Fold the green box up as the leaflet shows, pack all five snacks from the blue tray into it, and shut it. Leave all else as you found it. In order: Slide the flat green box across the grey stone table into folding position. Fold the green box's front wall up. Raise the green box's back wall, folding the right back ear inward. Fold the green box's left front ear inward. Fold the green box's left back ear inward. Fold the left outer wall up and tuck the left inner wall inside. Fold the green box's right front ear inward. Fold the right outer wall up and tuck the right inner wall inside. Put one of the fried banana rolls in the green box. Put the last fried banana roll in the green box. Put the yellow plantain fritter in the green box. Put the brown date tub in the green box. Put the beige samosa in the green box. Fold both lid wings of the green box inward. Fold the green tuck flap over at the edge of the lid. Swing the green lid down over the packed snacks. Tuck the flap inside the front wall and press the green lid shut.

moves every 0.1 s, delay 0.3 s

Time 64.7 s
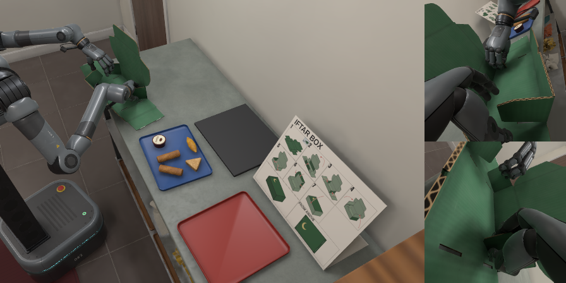C547 R411778584539585534468478592000t518544620i525559624m506558623r487557621e364758468 L366767618517598489415521548063t517493624i527414625m506414625r484413621e250730628

L507502504502513501500
L507503504502512501500t500500499i500502500m500501500r500501500
L507504506502512502500t500496500i500505500m500505500r500505500
L507505508502512502500t500495500
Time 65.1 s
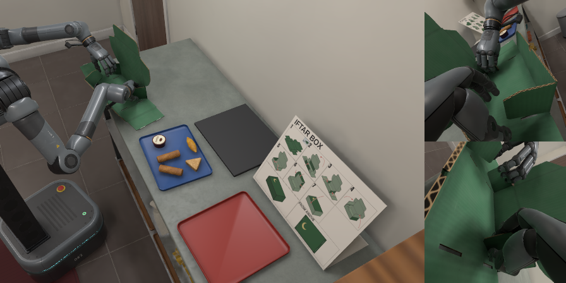C547 R411778584539585534468478592000t518544620i525559624m506558623r487557621e364758468 L368768620514598488425518564060t517491624i527415625m506415625r484414621e259729629

L506506510501509502500t500495500i500505500m500505500r500505500
L504508512501504501500t500496500i500504500m500504500r500505500
L502507510t500496500m500502500
Lt500501500i500501500r500501500
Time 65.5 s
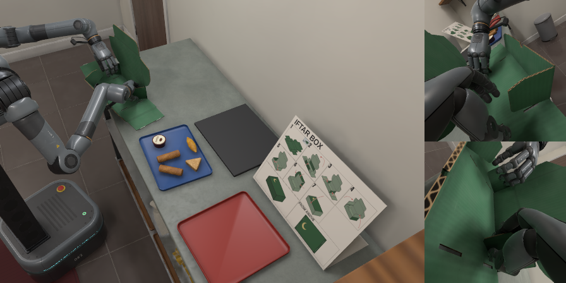C547 R411778584539585534468478592000t518544620i525559624m506558623r487557621e364758468 L370769623509599489436515576050t517487624i527420625m506420625r484419621e267727629

L502502501t500498500i500502500m500502500r500501500
Lt500489498i499507499m500504499
Lt500499500i500500499m500501500
Li500498500
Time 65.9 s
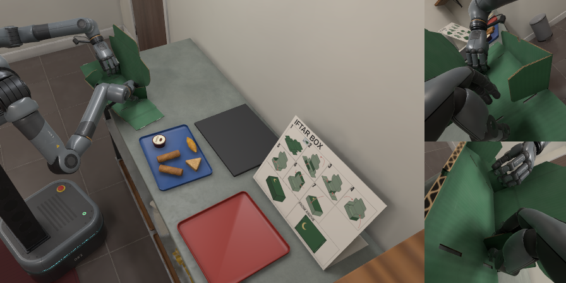C547 R411778584539585534468478592000t518544620i525559624m506558623r487557621e364758468 L370771625510599489437514576046t517485624i526423625m506422625r485422621e268727629

Rt500504499i500495499m500498500r500499500 L502502501501501501500
R501516496t500501500i500499500m500499500 L504506499504501504500
R502516495t500499500i500501500m500501500r500501500 L506510497507500506500t500496500i500504500m500504500r500504500
R502516494t500499500i500501500m500502500r500501500 L506511496507500506500t500495500m500505500r500505500
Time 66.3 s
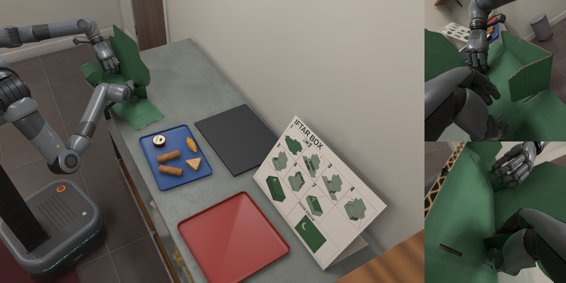C547 R411778584539585534468478592000t518544620i525559624m506558623r487557621e364758468 L370771625509599490437513577043t517483624i526423624m506423625r485422621e268727629

R502516494t500499500r500501499 L505510498505500504500t500495500i500505500m500505500
Rr500499499 L503510500503500502500t500499500i500501500m500501500r500504500
R501516497 L501509500502500500500t500491498i500505499m500502499r501506500
Ri500496499 L500504500502500496500t500498500i500503500m500504500r500502500
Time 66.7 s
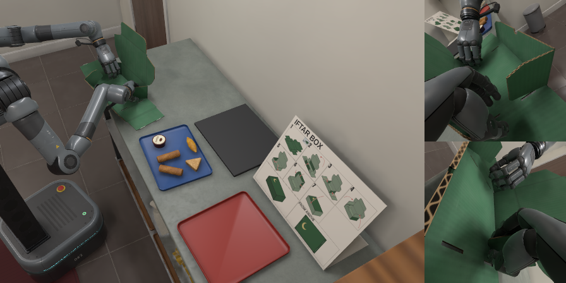C547 R412778583539585535468477592004t518541620i525563624m506560624r486561622e364758467 L372775624501600499437502578035t517479624i526427624m506428625r485427621e272726629

L500501500504500492500t500497500i500503500m500505500r500505500
Ri500495499 L500500500505500490500t500499501i500503501r500505500e480503502
Ri499494499 L500500500505501489500t500497500i500504500m500505500
L500500500504501490500t500496500i500504500m500505500r500505500
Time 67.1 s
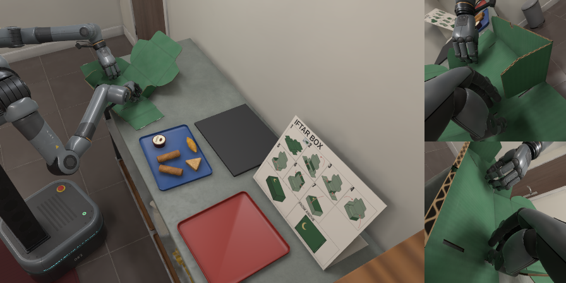C547 R412778583539585535468477592004t518542620i525564624m506560624r486559621e364758467 L371777624507600503437502578027t517475623i526431624m506432624r485431621e269727629

Ri499493499 L500500500504501490500t500496500i500505500m500505500r500505500
Ri499493498 L500500500505501490500i500504500m500505500r500505500
Ri499492498 L500501500505500490500t500496500i500505500m500505500r500505500
L500501500504500491500t500496500i500505500m500505500r500505500
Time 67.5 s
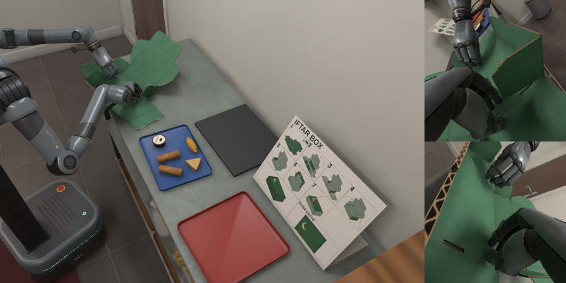C547 R412778583539585535468477592003t518542620i525563624m506560624r486559621e364758467 L371776624523597510438506579018t517471623i525436625m506438625r486438621e261729629

Ri499492498 L500501500503501493500t500496500i500505500m500505500r500505500
Ri499491498 L501501500503501493500t500496500i500505500m500505500r500505500
L501501500503501493500t500496500i500505500m500505500r500504500
L500501500503501494500t500496500i499505500
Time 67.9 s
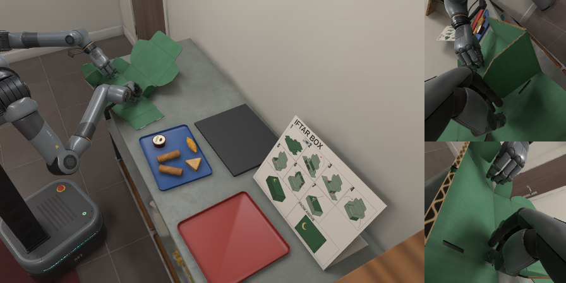C547 R412778583539585535468477592003t518542620i525563624m506560624r486559621e364758467 L371776624535592516440509579007t517466623i525442625m506444625r487444621e254731627

Ri499490497 L501500500504501494500t500496500i500504500
L501501500504501494500t500496500
L501501500503501494500t500497499i500503499m500501499
Ri499490497 Lt502484494i499511496m500505498
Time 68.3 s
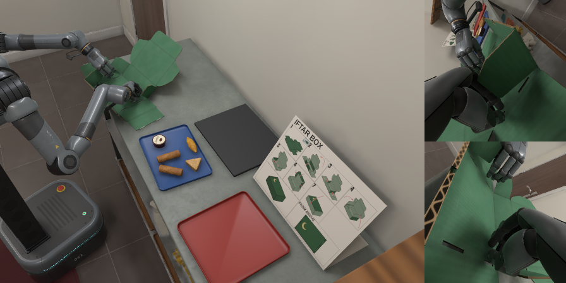C547 R411778583539585535468477592003t518542620i525562624m506560624r486559621e364758467 L371775624545587520442511581000t517462624i524447625m506448625r487448621e250733626

Lt503474488i499516493m500508496
Lt502483493i499511495m500505498
Ri499489497 Lt501493497i500506497m500501499
Lt501501500i500501500m500499501
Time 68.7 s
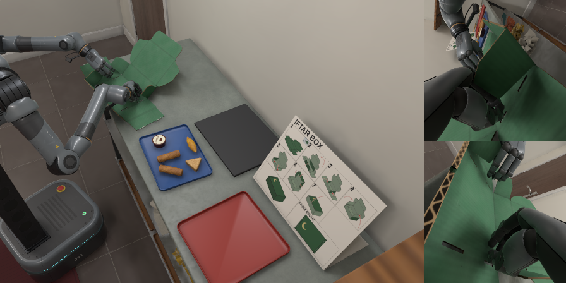C547 R411778583539585535468477592003t518542620i525562624m506560624r486559621e364758467 L371775624550584522443512582000t516457622i524449625m506451624r487448621e248734625

hold
Ri499489496
Li500502499
Ri499488496 Lt500499499m500500499
hold
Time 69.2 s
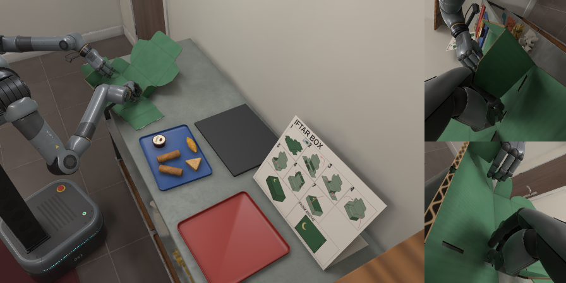C547 R411778583539585535468477592003t518542620i525562624m506560624r486559621e364758467 L371775624550584522443512582000t517460623i524448625m506450625r487448621e248734625

hold
Ri499488496 L502501499
Lt500498500
hold
Li500502499
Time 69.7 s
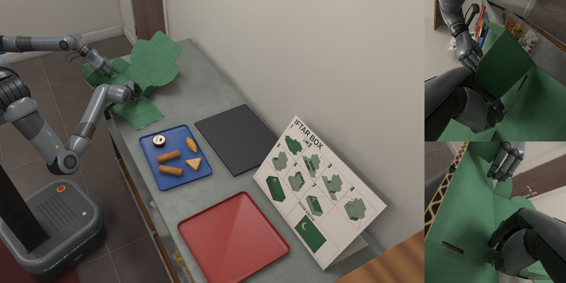C547 R411778583539585535468477592003t518542620i525562624m506560624r486559621e364758467 L371775624550584522443512582000t516460622i524449625m506450624r487448621e248734625

Ri499487496
L501501500501500498500
L501502500502500495500
L500504501503501494500
Ri499487495 L500504501504501494500
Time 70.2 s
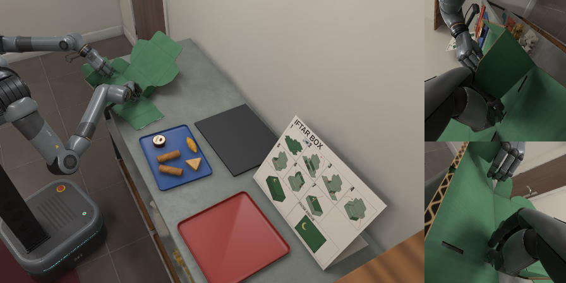C547 R411778583539585535468476592002t518542620i525561624m506560624r486559621e364758467 L371775623551583523444512582000t516460623i524448625m506450624r487448621e248734625

L501505500503501495500t501497499i500503499
L501507499502501496500
L501508499
L502508499501500499500t501498500
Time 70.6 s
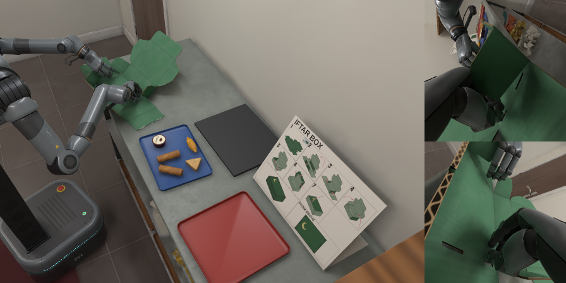C547 R411778583539585535468476592002t518542620i525561624m506560624r486559621e364758467 L371776624558577526446513583000t516460623i524448625m506450624r487448621e244736623

L502507499m500502500r500504500
L501507499
Lt500498499
Ri499487496 Lm500501500
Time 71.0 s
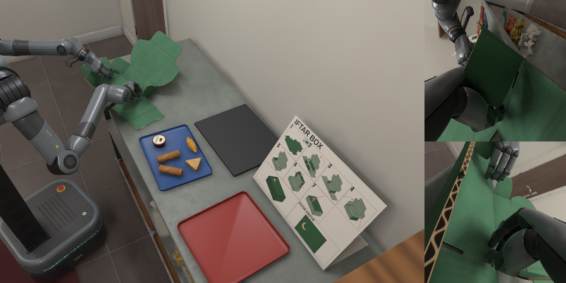C547 R411778584539585535468477592002t518542620i525561624m506560624r486559621e364758467 L371777624560576526446514583000t517460623i524449625m506450624r487449621e244736623

Lt501497499
hold
Ri499486495
L502503499500499501500
L502499499498499505500
L503496499497499507500
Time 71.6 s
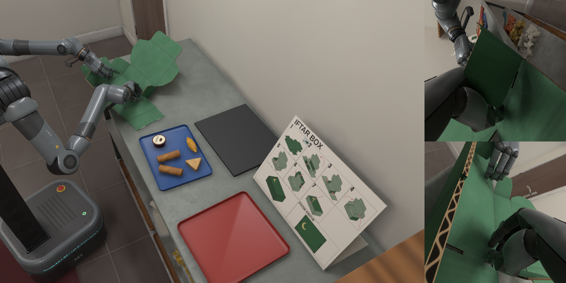C547 R411778583539585535468477592002t518542620i525561624m506560624r486559621e364758467 L371778624559576526446514583000t517460623i524449624m506451624r487452621e244736623

L504493500497498507500t500498499i500502499m500499499r500496500
L503495500497498505500
Lr500497500
hold
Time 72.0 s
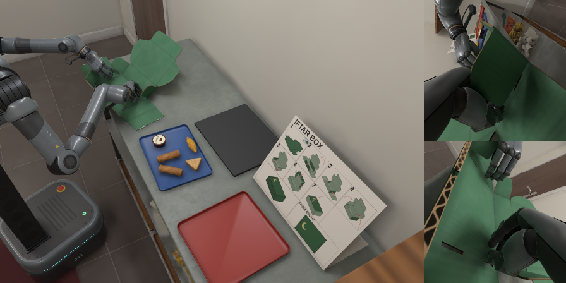C547 R411778583539585535468476592002t518542620i525561624m506560624r486559621e364758467 L371776624551583523444512582000t517460623i524449624m506450624r487451621e247734625

hold
Lt501497500
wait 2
Lm500501500
Lt500498499
L501501500501501498500m500501500
L501503500503501495500
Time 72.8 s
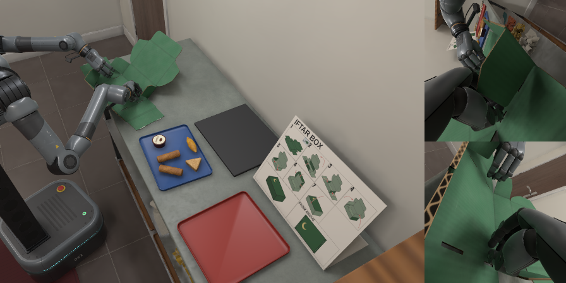C547 R411778583539585535468476592002t518542620i525561624m506560624r486559621e364758467 L371775624550584522443512581000t517459623i524448624m506449624r487448621e248734625

L501504500504501494500
L501505499504501493500
Ri499486495 L501506499503501495500t501498500
L501507500501501497500
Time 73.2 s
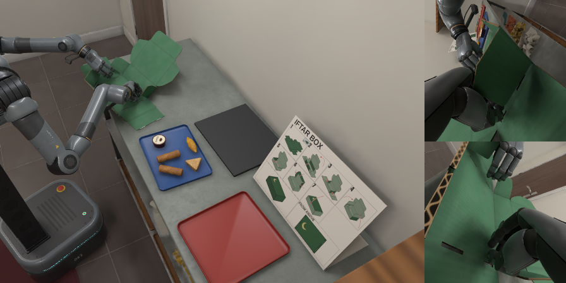C547 R411778584539585535468476592002t518542620i525561624m506560624r486559621e364758467 L371776624555580525445513582000t516459623i524448624m506450624r487448621e246735624

L502508500i500504499m500501500r500504500
L501509499501500500500
L501509498
L501509498i500503499m500501500
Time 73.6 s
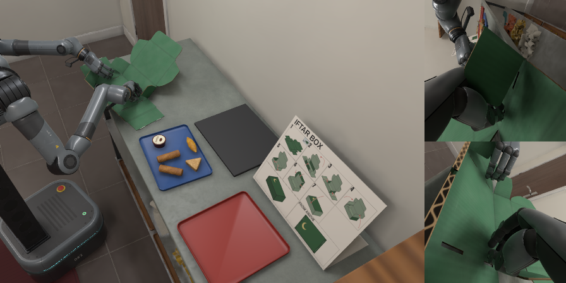C547 R411778583539585535468477592002t518542620i525561624m506560624r486559621e364758467 L371777624560576526446514583000t517460623i524448624m506450624r487449621e244736623

hold
hold
L505497500
L510487502501498498500
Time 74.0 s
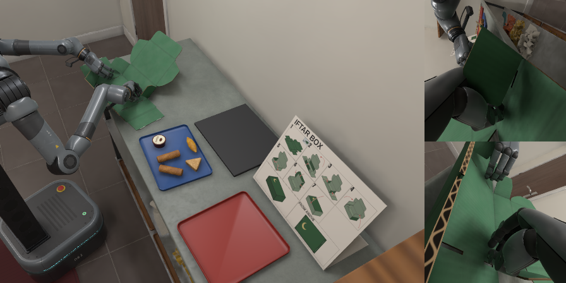C547 R411778584539585535468477592002t518542620i525561624m506560624r486559621e364758467 L371778624559577525447513583000t517460623i524449625m506450625r487452621e245736623

Ri499486495 L511479505498494500500
L507477506495490503500i500502499m500500499r500496500
L504481507493488506500t500497499
L502483507492486507500
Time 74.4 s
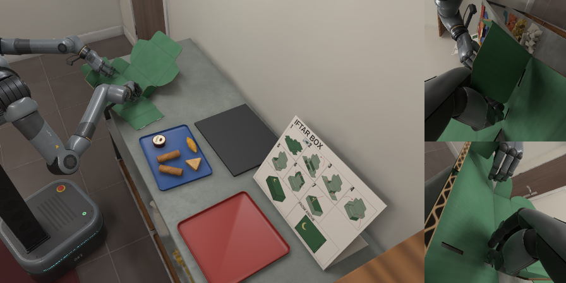C547 R411778583539585535468476592002t518542620i525561624m506560624r486559621e364758467 L373773625558577526443514581000t517460623i524449625m506450625r487452621e246735624

L501485506491485507500
L501486506491485507500
L502486508491485507500
L502487508491485506500
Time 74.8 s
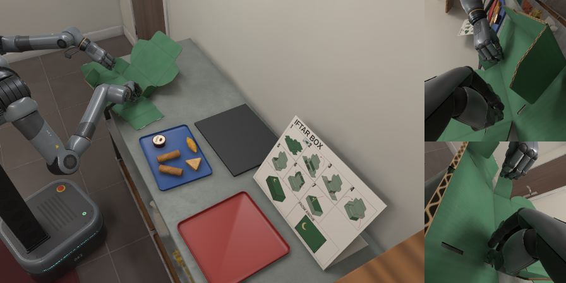C547 R411778583539585535468476592002t518542620i525561624m506560624r486559621e364758467 L373765628544585527427517566000t516459623i524448625m506450624r487449621e248735625

L502490510491485504500
L503494511491484501500
L504498512491484499500
L504500513492484498500
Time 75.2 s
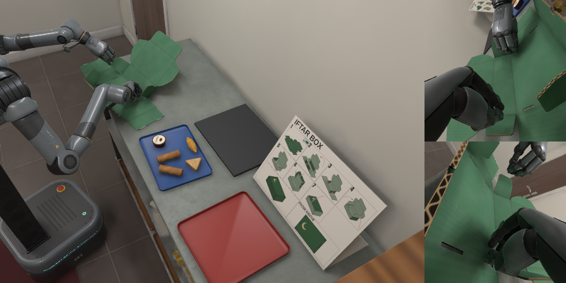C547 R411778583539585535468476592002t518542620i525561624m506560624r486559621e364758467 L373760631533592524414518548000t516459623i524448625m506450624r487448621e251735625

L504501513493483497500
L505502513493483496500
L505502513493483496500
L504502513493483497500
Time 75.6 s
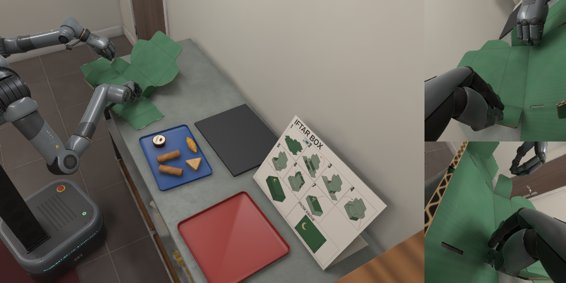C547 R411778584539585535468477592002t518542620i525561624m506560624r486559621e364758467 L373759637529594518405525520000t516459623i524448625m506450624r487448621e251739622

L504501513493484496500
L505502514493484496500
L505502514493483497500
L505504512494484497500
